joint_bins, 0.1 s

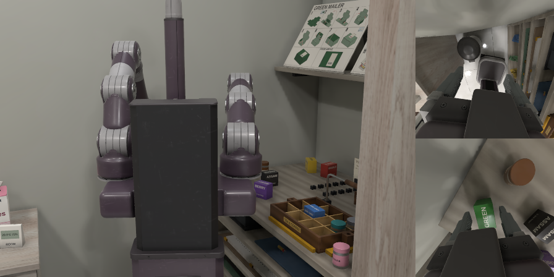R joints 4 58 0 73 -5 40 24, 609 -244 58, 15 -7 -99, -41 -91 0, 64. L joints -4 19 19 104 0 38 4, 430 163 133, 0 0 -100, 0 -100 0, 94. Torso joints 723. Base. Camera -1270 -67 605, 97 -2 -22, -2 -100 -1

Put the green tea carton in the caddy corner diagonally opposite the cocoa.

128 128 128 128 128 128 128 102 128 128 128 128 128 128 128 255 128 128 128 128
